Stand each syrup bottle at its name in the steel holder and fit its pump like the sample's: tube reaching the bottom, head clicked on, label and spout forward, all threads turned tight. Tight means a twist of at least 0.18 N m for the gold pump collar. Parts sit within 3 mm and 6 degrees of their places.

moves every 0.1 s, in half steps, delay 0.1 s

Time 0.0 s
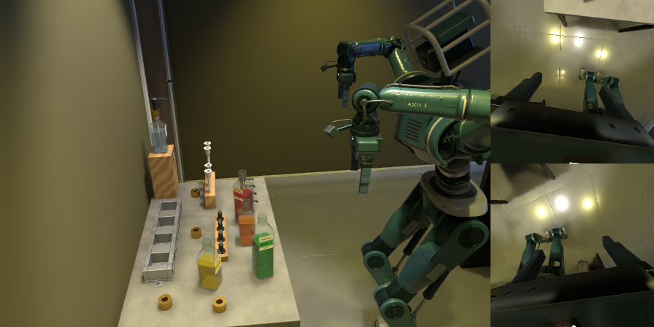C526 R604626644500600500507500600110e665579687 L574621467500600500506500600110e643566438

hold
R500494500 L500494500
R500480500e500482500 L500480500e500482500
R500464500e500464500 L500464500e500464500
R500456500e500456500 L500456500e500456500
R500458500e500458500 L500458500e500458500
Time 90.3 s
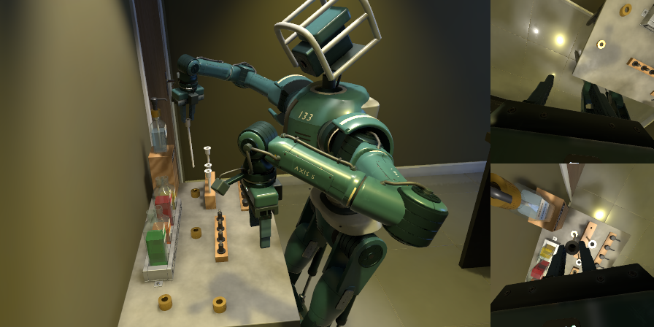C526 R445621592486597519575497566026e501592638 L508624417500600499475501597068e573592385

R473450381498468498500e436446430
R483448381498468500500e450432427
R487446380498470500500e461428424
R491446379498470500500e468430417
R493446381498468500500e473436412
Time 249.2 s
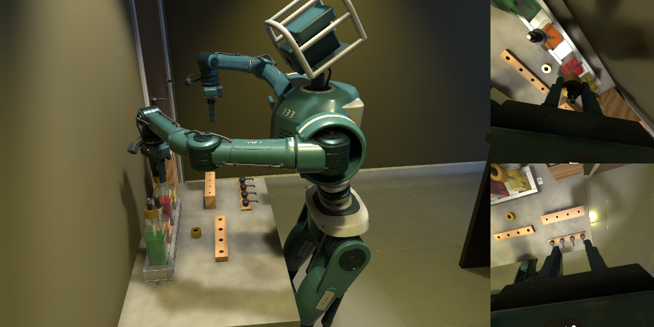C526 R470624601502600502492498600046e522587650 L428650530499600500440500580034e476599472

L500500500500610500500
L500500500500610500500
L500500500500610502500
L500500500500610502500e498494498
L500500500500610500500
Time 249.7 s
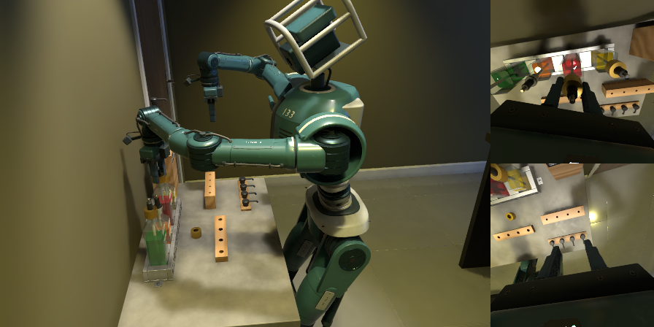C526 R470624601502600502492498600046e522587650 L428650531499600500539501592034e476599472

L500500500500610500500
L500500500500610502500
L500500500500610502500e499496496
L500500500500610500500
L500500500500610502500
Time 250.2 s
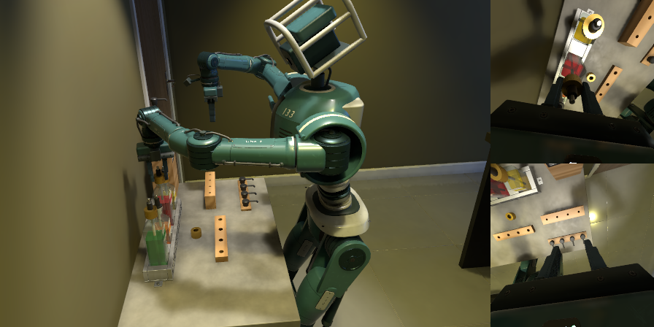C526 R470624601502600502492498600046e522587650 L428650531500600500599500512034e476598472

L500500500500610502500
Re500502500 L500500500500610502500e500494500
L500500500500610502500
L500500500500602502500
L498500500500564502500
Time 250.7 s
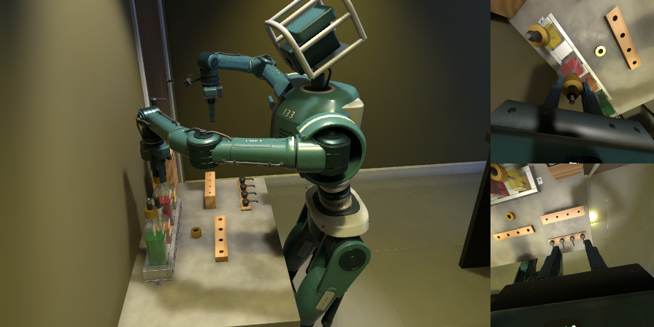C526 R471624601502600502492498600046e522587650 L429651530500600499561499421034e476597472

hold
hold
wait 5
L498498500502500500510
L498498500502500500508
hold
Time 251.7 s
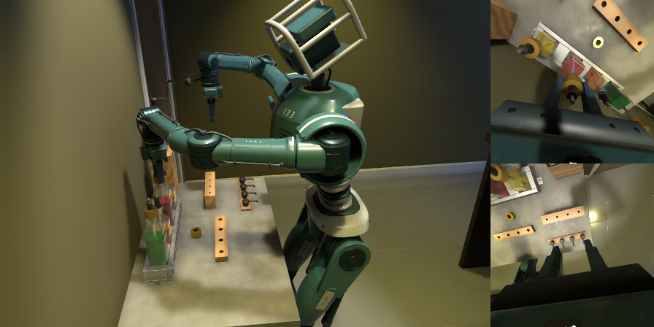C526 R470624601502600502492498600046e522587650 L428650530500600499546500411038e476598473

hold
L500502500500476500500
L500502500500434500500
L500500500500404500500e498498500
L500500500500394500500
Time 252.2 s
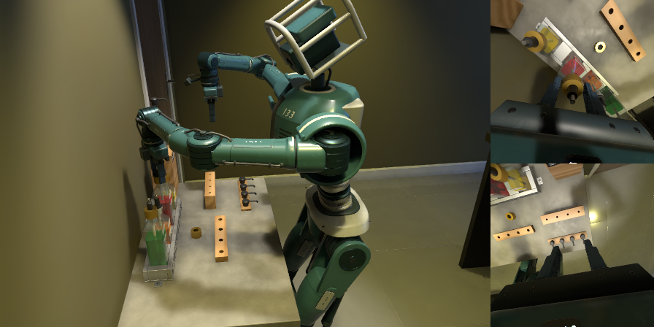C526 R470624601502600502492498600046e522587650 L428651531499600500565500424042e476598472

L500500500500394500500
L500500500500394498500e500498500
L500500500500394498500
L500500500500394500500
L500500500500394500500
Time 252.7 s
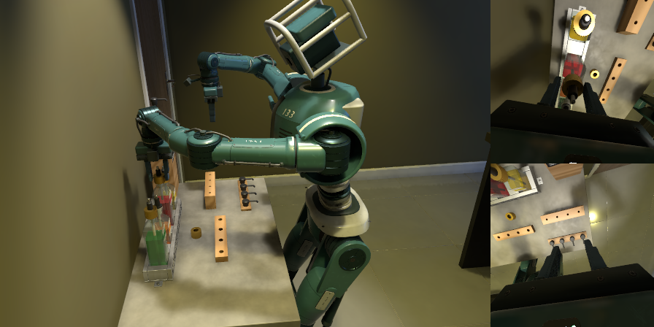C526 R470624601502600502492498600046e522587650 L428650531499600499599501514042e476598473

L500500500500394500500e498496500
L500500500500394500500
L500500500500394500500
L500500500502392498500
L500500500502392498500e500500500
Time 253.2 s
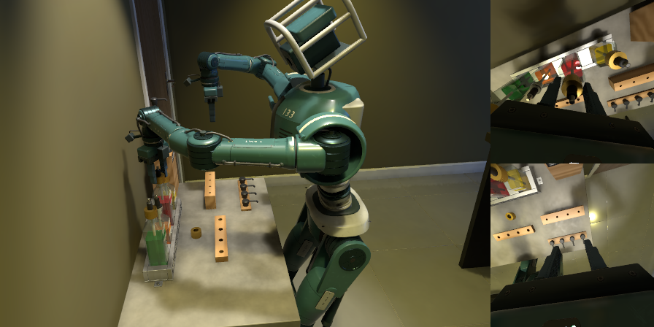C526 R471624601502600502492498600046e522587650 L428651531499600499540501592042e476598473

L500500500500394500500
L500500500500394500500
L500500500500394500500
L500500500500394500500e500494498
L500500500500394500500
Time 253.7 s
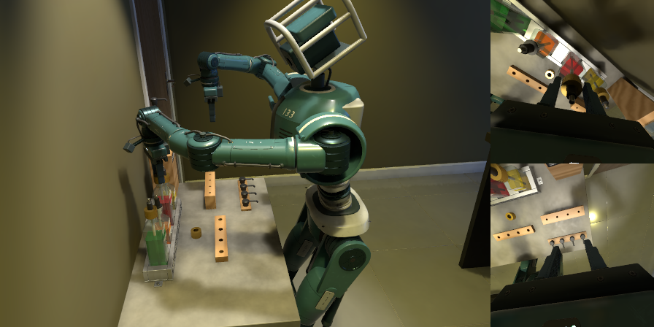C526 R470624601502600502492498600046e522587650 L428651531499600499435500576042e476598473

L500500500500394500500
L500500500500418500500
L500500500500460500500
hold
hold
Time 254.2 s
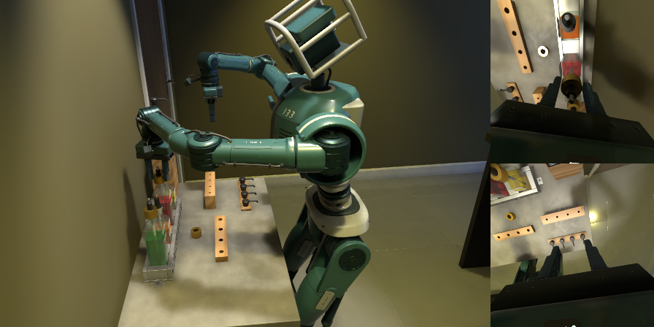C526 R470624601502600502492498600046e522587650 L428650531499600499402499518042e476599473

L500500500500502500460
L500500500500500500460
L500500500500500500460
hold
hold
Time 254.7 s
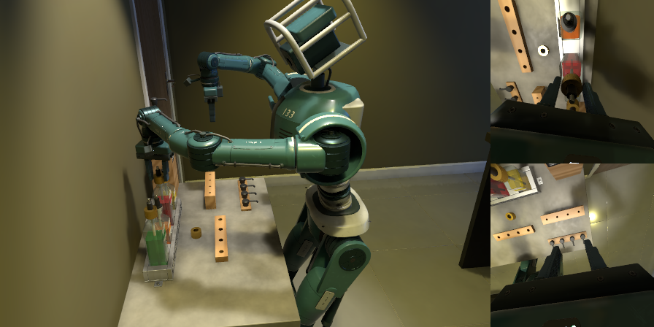C526 R470624601502600502492498600046e522587650 L428650531499600499402499518042e476599473

L500500500500500500460
hold
hold
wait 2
L500500500500544500500
L500500500500588500500
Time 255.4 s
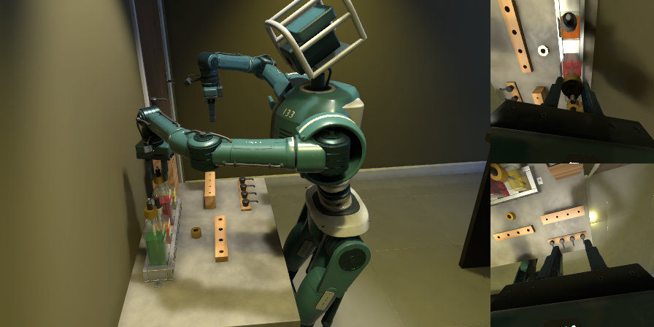C526 R471624601502600502492498600046e522587650 L428650531499600499405499531035e476599473

L500500500500602500500e500492498
L500500500500602500500
L500500500500604500500
L500500500500604500500
L500500500500604500500
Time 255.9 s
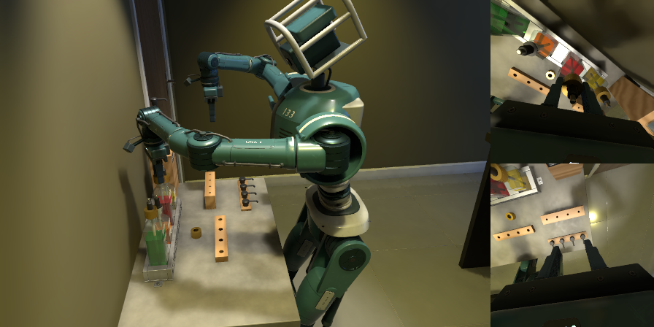C526 R470624601502600502492498600046e522587650 L428651531499600500473500596035e476599472

L500500500498604500500e500494502
L500500500498604500500
L498500500500604500500
L498500500500604502500
L500500500500604502500e498494498
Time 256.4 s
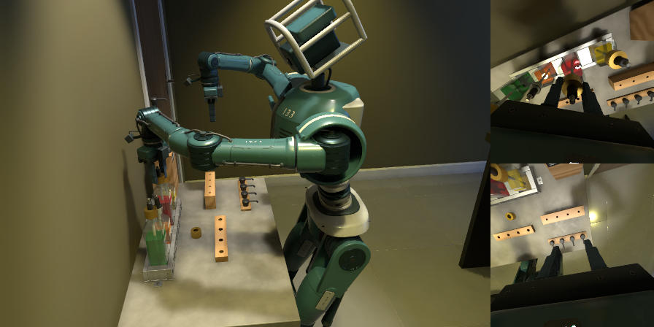C526 R471624601502600502492498600046e522587650 L428651531500600500558500582035e476598473

L500500500500602502500
L498500500500602502500
L498500500500604502500
L498500500500602502500
L498500500500592502500e500496498
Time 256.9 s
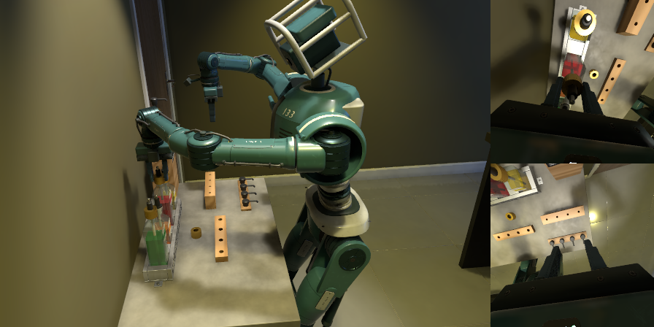C526 R471624601502600502492498600046e522587650 L428651530500600499600500497035e476598473

L498500500500578502500
L498500500500562502500
L498500500500546502500
L498500500500526502500
L498500500500510502500
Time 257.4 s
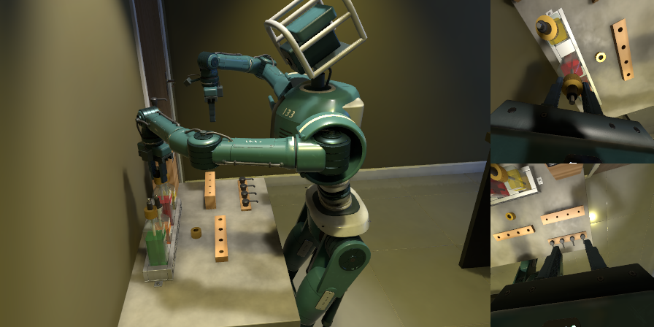C526 R471624601501600502492498600046e522587650 L428651530500600499581499441035e476598473

hold
hold
L498500500502502502511
hold
hold
hold
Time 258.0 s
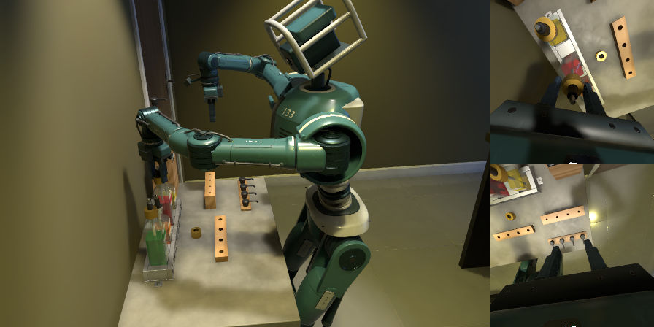C526 R470624601502600502492498600046e522587650 L428651530500600500580500440046e476598473

hold
hold
hold
L500484500500500500506
L500464500
L502432500500494500500
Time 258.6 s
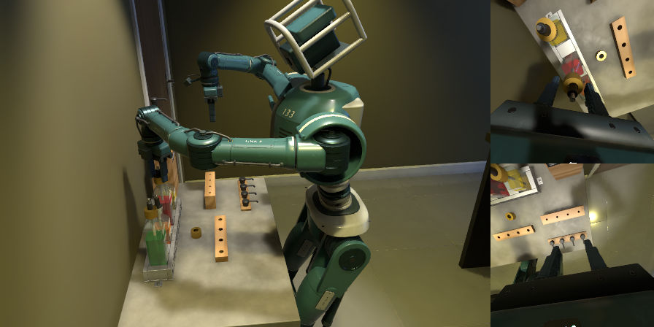C526 R470624601502600502492498600046e522587650 L428648530499600500580500439052e476598472

L506408499500486500500e501446506
L516402497500468500500e503440497
L529414494500450500500
L545456488500442498500
L554502484500440498500
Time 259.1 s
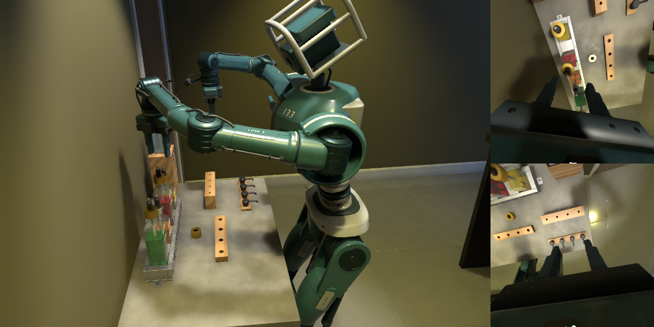C526 R471624601502600502492498600046e522587650 L433626530499600500594501465052e477585471

L554538484500440498500
L550558487500438498500
L548576488500430498500
L545588488500424500500e500540461
L537594490500420500500e500542471
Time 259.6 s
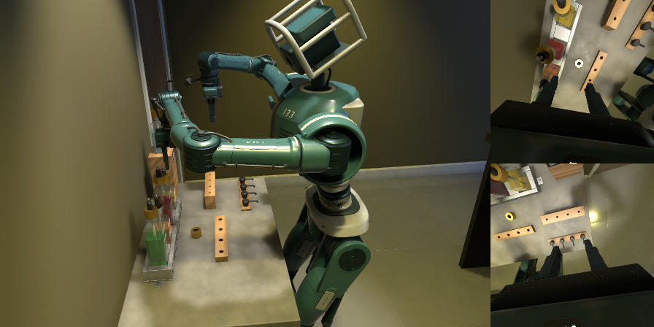C526 R470624601502600502492498600046e522587650 L448643525499600499594501533052e476594456

L529596492502420498500e502546479
L523600495502420498500e503556487
L520600496500420500500e505558493
L514604497500422500500e507554494
L510608498500430500500
